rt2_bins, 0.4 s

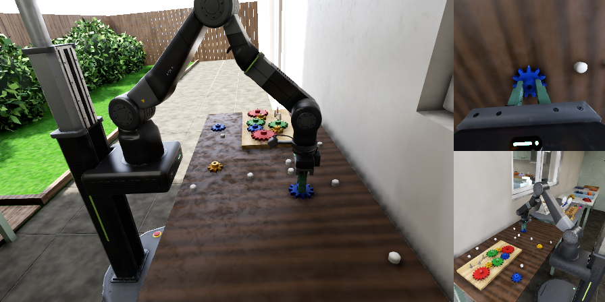R 604 -175 26, 0 1 -100, 13 99 1, 25. Base. Camera 441 -816 490, -8 89 -46, 100 4 -8

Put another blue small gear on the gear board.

0 129 158 177 129 128 140 255 128 128 128
